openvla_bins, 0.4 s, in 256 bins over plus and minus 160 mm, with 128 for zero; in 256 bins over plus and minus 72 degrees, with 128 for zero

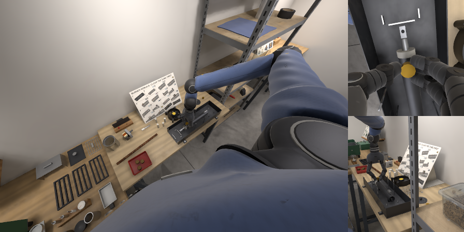R 105 61 931, 1 57 82, -41 -75 53, 12, tips 0 -18 176, 15 16 178, -15 18 177. Base. Head -24 55. Camera 1726, 0 -57 -82

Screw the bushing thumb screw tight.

127 128 128 129 139 144 8 128 116 132 128 137 131 128 136 130 128 128 128 128 128
